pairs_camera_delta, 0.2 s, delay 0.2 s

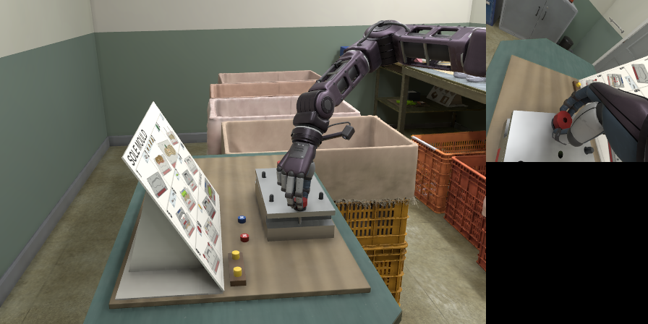R 119 78 928, 2 94 34, -51 30 -81, 26, tips 13 20 105, 20 58 105, 5 58 106, -8 33 55, -18 33 50. Base. Camera 483, -2 -94 -34

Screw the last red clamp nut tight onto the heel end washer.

position x=+0 y=+0 z=+0 rotation rx=+0.2 ry=+0.5 rz=+0.2 grip=-18 thumb thumb_x=+2 thumb_y=+23 thumb_z=-8 index index_x=-1 index_y=-11 index_z=-3 middle middle_x=+0 middle_y=-10 middle_z=-4 ring ring_x=+0 ring_y=+0 ring_z=-1 little little_x=+0 little_y=+0 little_z=-1
